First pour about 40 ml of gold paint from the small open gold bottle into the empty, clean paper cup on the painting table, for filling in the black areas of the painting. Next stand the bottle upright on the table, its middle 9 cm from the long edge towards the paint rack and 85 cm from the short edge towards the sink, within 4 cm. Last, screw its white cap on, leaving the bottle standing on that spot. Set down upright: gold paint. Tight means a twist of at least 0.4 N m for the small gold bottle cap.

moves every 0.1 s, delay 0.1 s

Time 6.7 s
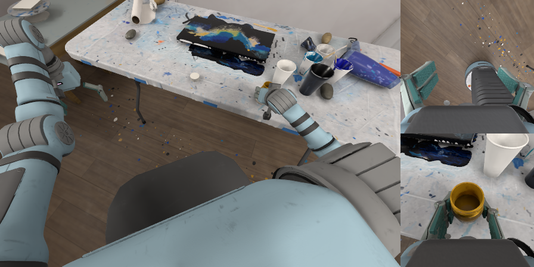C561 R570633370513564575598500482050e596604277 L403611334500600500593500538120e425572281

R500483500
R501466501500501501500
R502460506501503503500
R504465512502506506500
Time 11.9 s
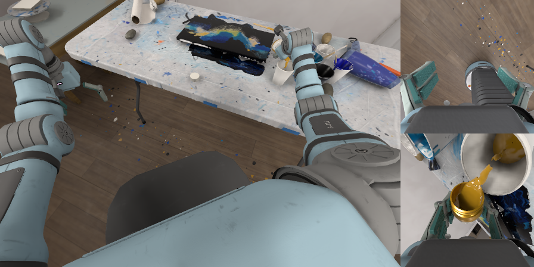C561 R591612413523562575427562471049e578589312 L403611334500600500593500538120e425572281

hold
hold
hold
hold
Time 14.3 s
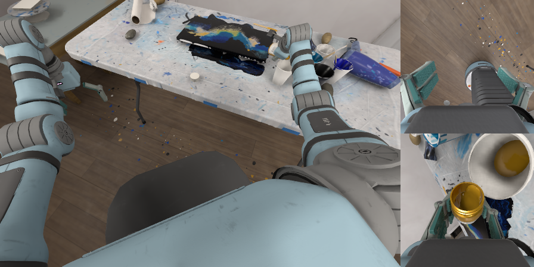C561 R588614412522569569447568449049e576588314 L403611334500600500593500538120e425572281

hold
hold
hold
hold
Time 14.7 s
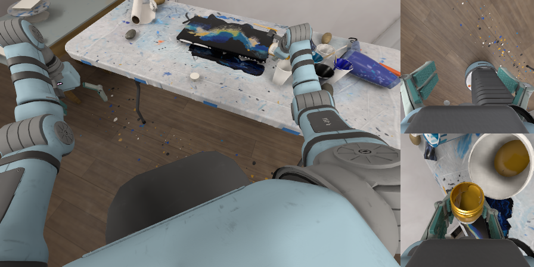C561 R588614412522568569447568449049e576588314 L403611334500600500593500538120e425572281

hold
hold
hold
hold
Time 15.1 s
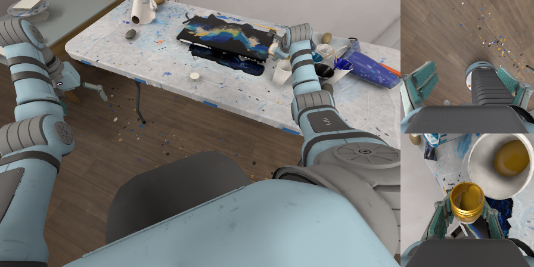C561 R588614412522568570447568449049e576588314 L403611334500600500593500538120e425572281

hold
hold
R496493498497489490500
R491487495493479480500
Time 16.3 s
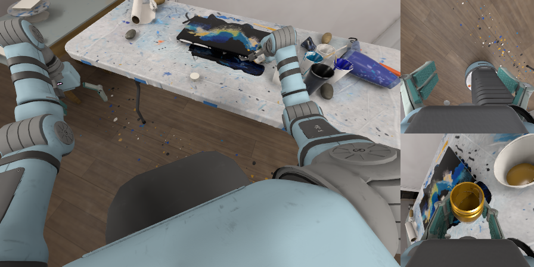C561 R568612406514568572545561435049e572595310 L403611334500600500593500538120e425572281

R462510485498472480500
R463509484499473481500
R464508482500473480500
R464508480501472479500
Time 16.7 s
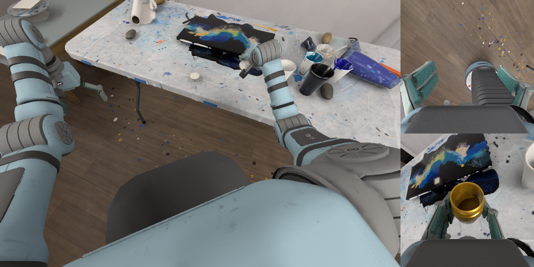C561 R552616399504566575582541460049e568602305 L403611334500600500593500538120e425572281

R465507478502473480500
R467506477503474481500
R470509478502476482500
R474514480502480485500
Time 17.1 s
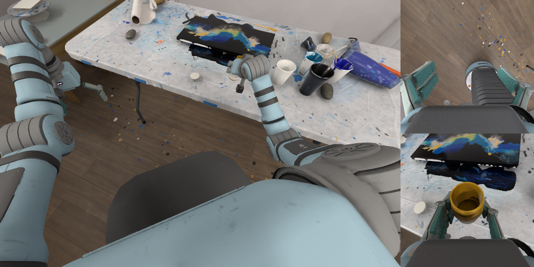C561 R538619390494563577599514497049e564610298 L403611334500600500593500538120e425572281

R481521485501486490500
R488526490499492495500
R494526495498496498500
R498521497
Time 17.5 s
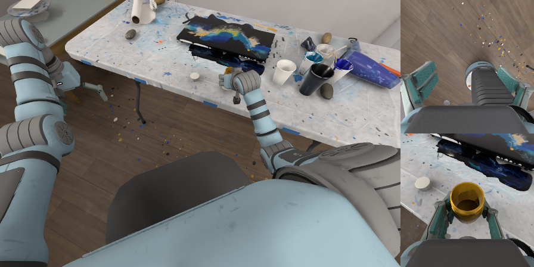C561 R531629384489564576599501514049e560615290 L403611334500600500593500538120e425572281

R499511498
hold
hold
hold
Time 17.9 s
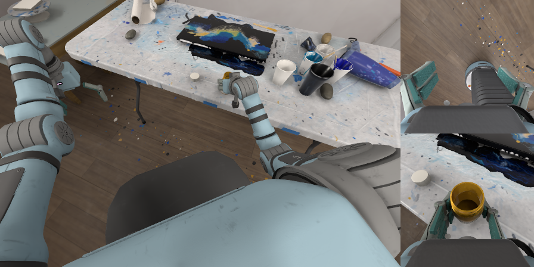C561 R531633384488564576599501515049e560616289 L403611334500600500593500538120e425572281

hold
hold
hold
hold
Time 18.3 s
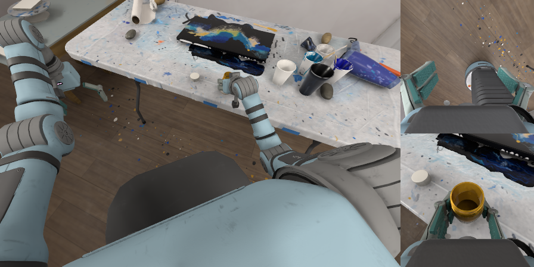C561 R531633384488564576599501515049e560616288 L403611334500600500593500538120e425572281

hold
R501502500500500499525
hold
hold
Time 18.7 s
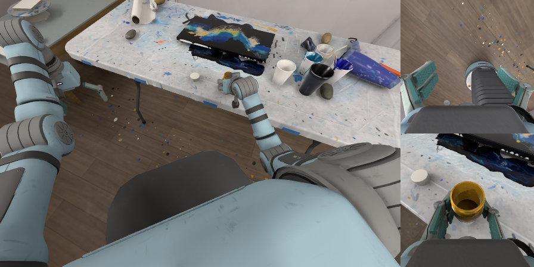C561 R531633384488564576599500515056e560616288 L403611334500600500593500538120e425572281

R500499500
R500494498
R501479491
R502464486
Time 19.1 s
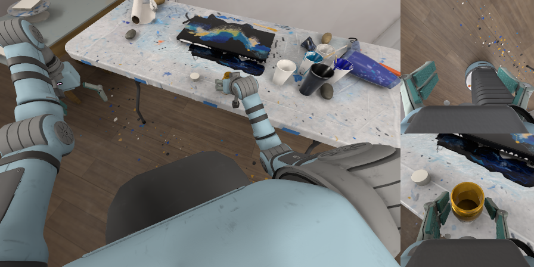C561 R531631383489564576599500515075e560616288 L403611334500600500593500538120e425572281

R502457485
R501459490498501500497
R498469502496501500500
R492482517494501501500
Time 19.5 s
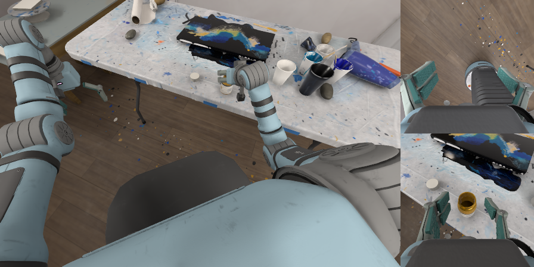C561 R531614378489565575599500514072e562614292 L403611334500600500593500538120e425572281

R484496531491501501500
R477506539489500500500
R467509538488497499500 L500500500
R459507531488494498500
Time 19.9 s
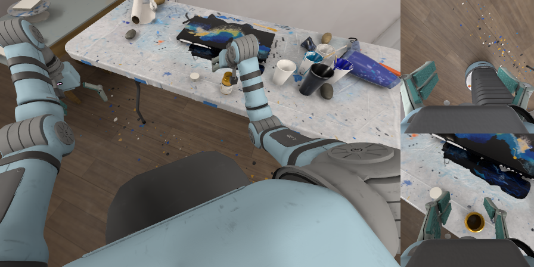C561 R524614392489576564599502514072e550605306 L403611334500600500593500538120e425572281

R452504522488491497500
R450503513488489497500
R454505505490488497500
R463511500493489497500
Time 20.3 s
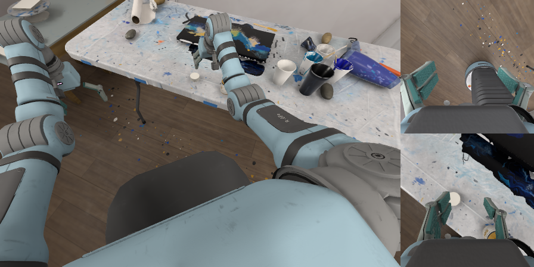C561 R504617400486587547596501527072e532587318 L403611334500600500593500538120e425572281

R477521498496493498500
R489526498
R496517499
hold
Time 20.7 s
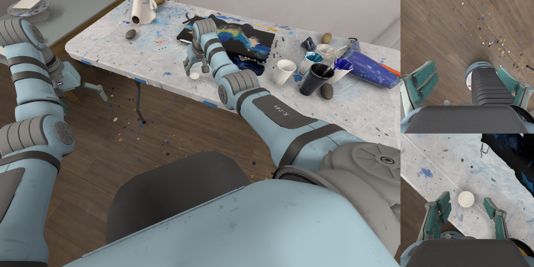C561 R496626399485590541594500535072e526577320 L403611334500600500593500538120e425572281

R500501500500499500500
R500500500
hold
hold
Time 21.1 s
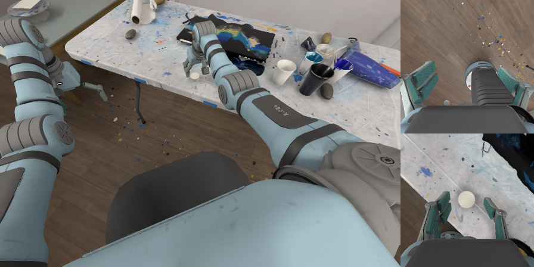C561 R495626399485590541593500535072e526577320 L403611334500600500593500538120e425572281

R499511501
R498521501
R498522501
R499516500
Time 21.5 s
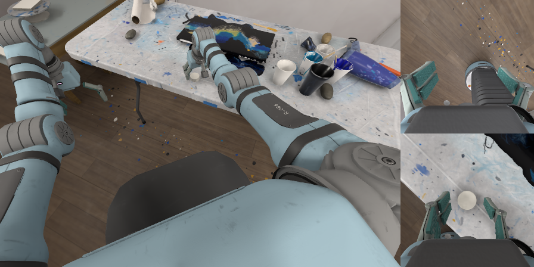C561 R495632400485590540594500535072e525576320 L403611334500600500593500538120e425572281

R500509500
hold
hold
R500500499500500500460
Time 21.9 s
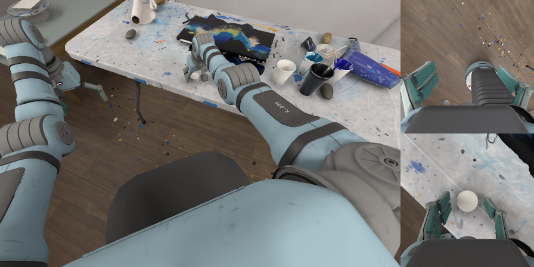C561 R495635400485590541593500535072e525574321 L403611334500600500593500538120e425572281

R500500499500500500460
R500500500500500500460
R500500500500500500460
R500500500500500500460
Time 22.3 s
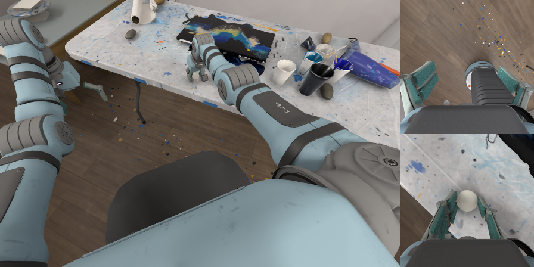C561 R495635400485590541594500535044e525574321 L403611334500600500593500538120e425572281

R500500500500500500490
R500500500500500500490
R500500500501500500490
hold
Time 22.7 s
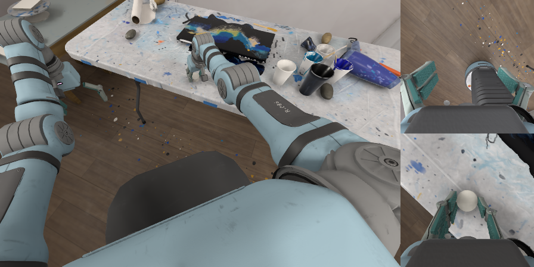C561 R495635400485590541594500535044e525573321 L403611334500600500593500538120e425572281

hold
hold
hold
hold
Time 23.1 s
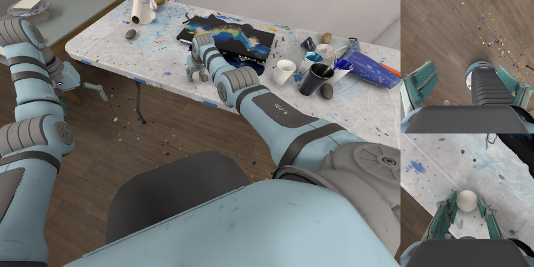C561 R495635400485590541594500535044e525575320 L403611334500600500593500538120e425572281

R500497500 L500498500
R500491500e500492500 L500491500e500492500
R500485499e500483501 L500484500e500485500
R500482499e500480500 L500482500e500481500
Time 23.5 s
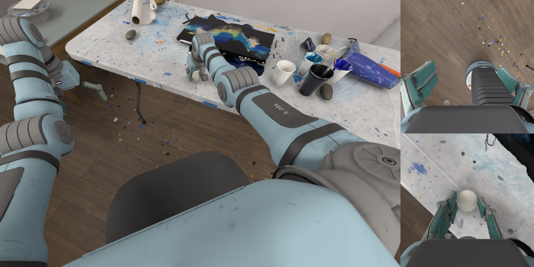C561 R495635400485590541594500535044e525577320 L403610334500600500593500538120e425572281

R501486499e500486500 L500487499e500487500
hold
R500499500 L500499500
hold
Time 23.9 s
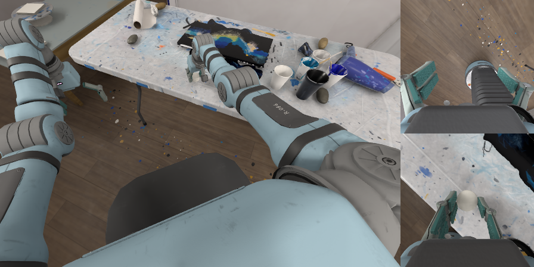C561 R495635400485590541594500535044e525576321 L403611334500600500593500538120e425572281

hold
hold
R509490495500502500500
R519480490500504500500
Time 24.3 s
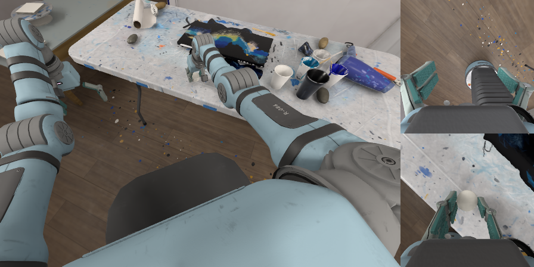C561 R495635400485590541594500535044e525576320 L403611334500600500593500538120e425572281

R524477487499505500500
R531474483499507500500
R539470478499509500500
R544473475499509500500
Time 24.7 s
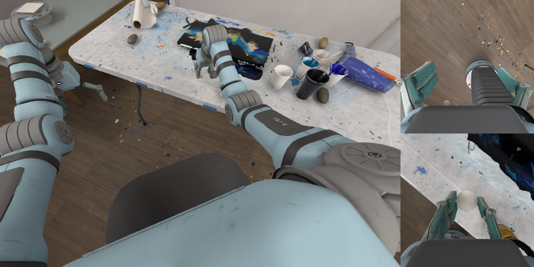C561 R507623393487589543596500527044e531590315 L403611334500600500593500538120e425571281

R546481475498508499500
R545489476498507499500
R542496478498505499500
R529500484498503499500
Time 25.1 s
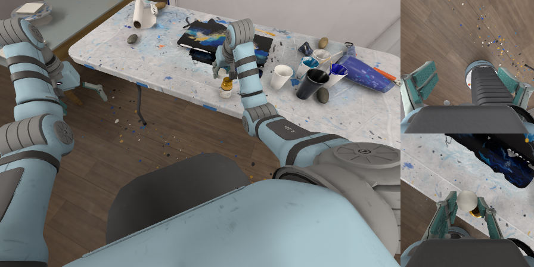C561 R525616383492589544599501517044e545598312 L403611334500600500593500538120e425571281

R514501492
R503500498
hold
hold
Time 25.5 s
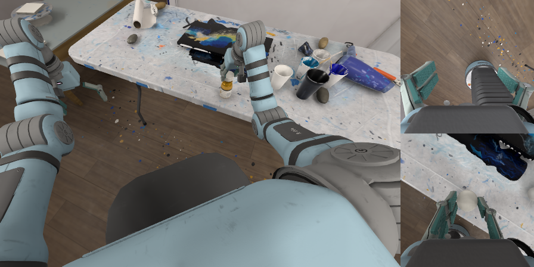C561 R531616380494590543599500515044e552600310 L403611334500600500593500538120e425572281

hold
R501503499
R501506499
R501507499
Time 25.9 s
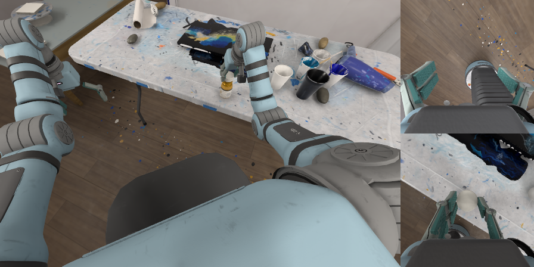C561 R531617380494590543599500515044e552601310 L403611334500600500593500538120e425572281

R500508499
R500506500
R500502500
hold
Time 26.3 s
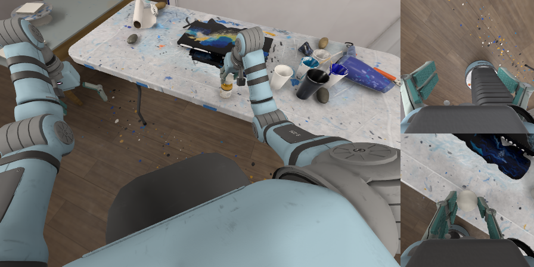C561 R531620380494590543599500515044e552602309 L403611334500600500593500538120e425572281

hold
R500504500
R500508500500500500522
R500506499
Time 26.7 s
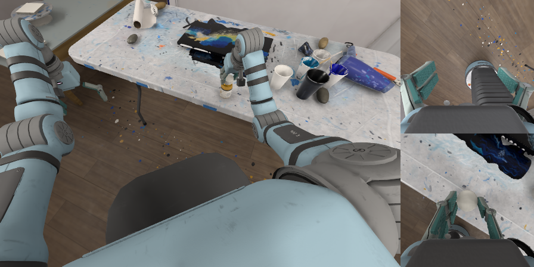C561 R531621380494590543599500515044e553602309 L403611334500600500593500538120e425572281

hold
R500500500
R500500500500498499500
R499500501498485496500
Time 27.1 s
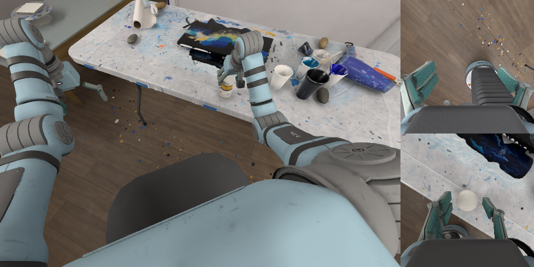C561 R531622380494590543599500515066e553603308 L403611334500600500593500538120e425572281

R499501501495470493500
R500501502494463491500
R500501502494463490500
R499501501494463490500
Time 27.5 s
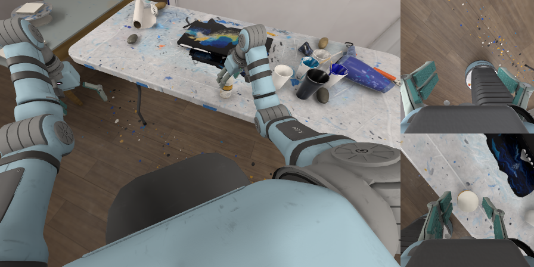C561 R531623380487594532583492556066e554599311 L403611334500600500593500538120e425572281

R499500501494463491500
R499500501494462491500
R500501501494462490500
R500501501495462490500
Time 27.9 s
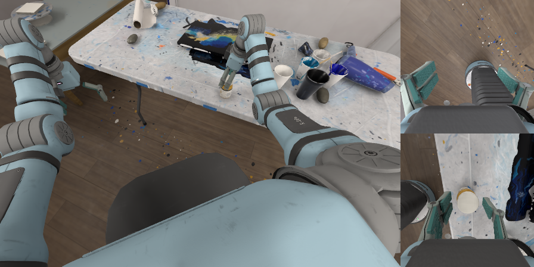C561 R531623381487598515539491592066e551591317 L403611334500600500593500538120e425572281

R500500501495463490500
R500500502495463490500
R501500502495465491500
R500500501497478494500
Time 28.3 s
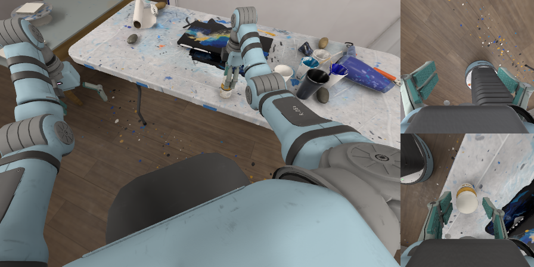C561 R531624382496600502483498598066e544581322 L403611334500600500593500538120e425572281

hold
hold
hold
R500500500500500500500
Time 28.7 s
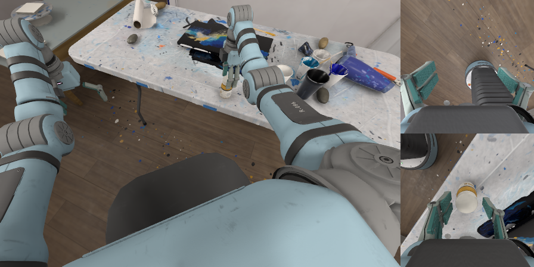C561 R531624382500600500471500596066e542577324 L403611334500600500593500538120e425572281

hold
R500499499
R500499499500500500460
R501500500500500500460
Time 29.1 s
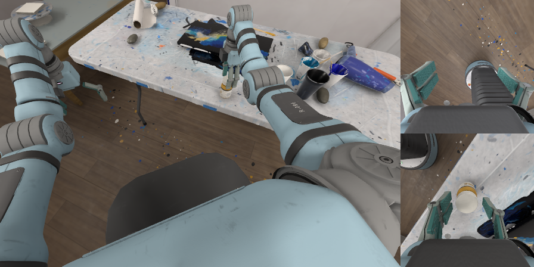C561 R531624382500600500470500596066e542578324 L403611334500600500593500538120e425572281

R500500500500500500460
R500500500500500500460
R500500500500500500460
R500500500500500500490
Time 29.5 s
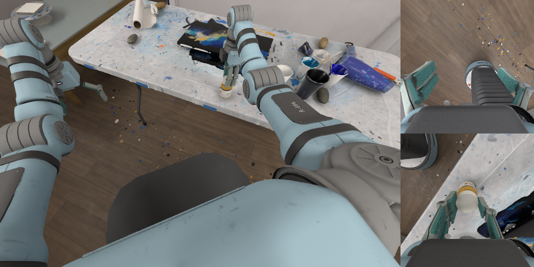C561 R531624382500600500470500596044e542577324 L403611334500600500593500538120e425572281

R500500500500500500490
R500500500500500500490
hold
hold
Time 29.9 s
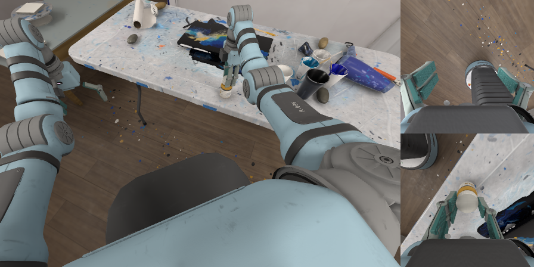C561 R531624382500600500470500596044e542577324 L403611334500600500593500538120e425572281

hold
hold
R500504500
R500507500500504500500
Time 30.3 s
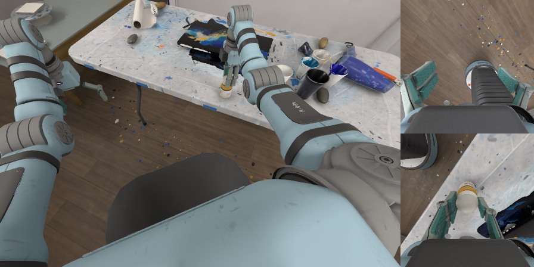C561 R531624382500600500470500596044e542577324 L403611334500600500593500538120e425572281

R500508500500521500500
R500508500500540500500
R500508500500550500500
R500508500499552500500
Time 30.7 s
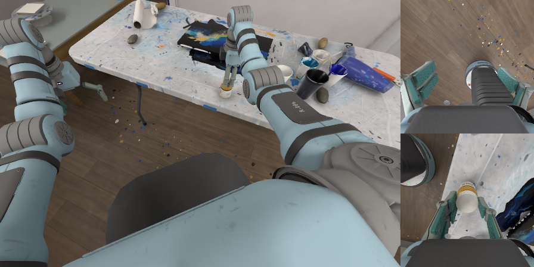C561 R531624382500600500509500600044e542577324 L403611334500600500593500538120e425572282

R500508500499552500500
R500508500500551500500
R500508500500551500500
R500508500500551500500
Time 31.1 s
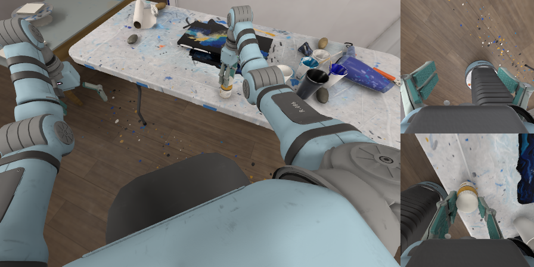C561 R531624382500600500575500566044e542578324 L403611334500600500593500538120e425572282

R500508500499552500500
R500508500499551500500
R500508500500553500500
R500508500500552500500
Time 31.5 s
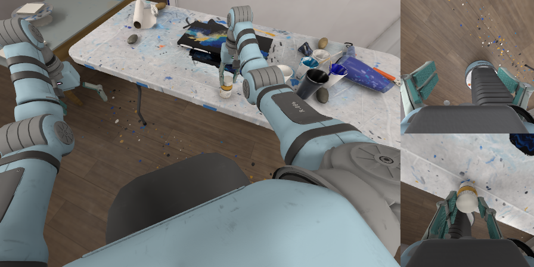C561 R531624382500600500600500495044e542577325 L403610334500600500593500538120e425572282

R500508500499551500500
R500508500499552500500
R500508500500551500500
R500508500500551500500
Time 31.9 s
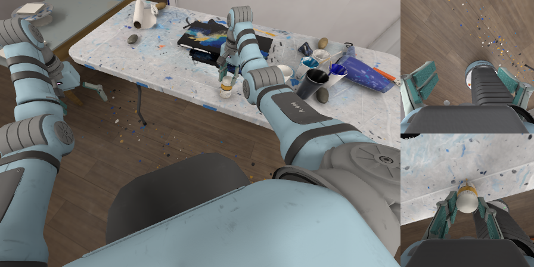C561 R531624382500600500569500427044e542578324 L403610334500600500593500538120e425572282

R500508500500551500500
R500508500500552500500
R500508500500551500500
R500508501500551500500
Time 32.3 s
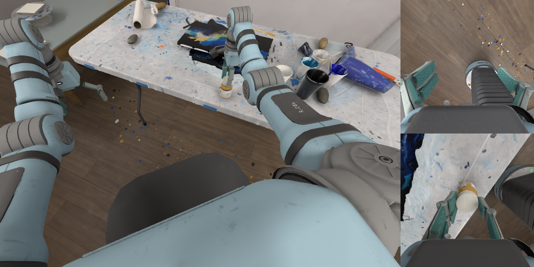C561 R531624382500600500500500400044e542578324 L403610334500600500593500538120e425572282

R499508501500552500500
R499508500500551500500
R500508501500552501500
R500508501500549501500
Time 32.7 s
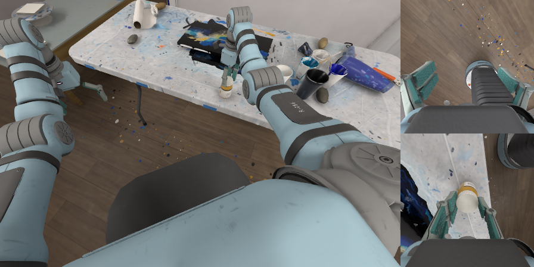C561 R531624382500600500431500428044e541578324 L403610334500600500593500538120e425572282

R499507500500530500500
R499507500500512500500
hold
hold
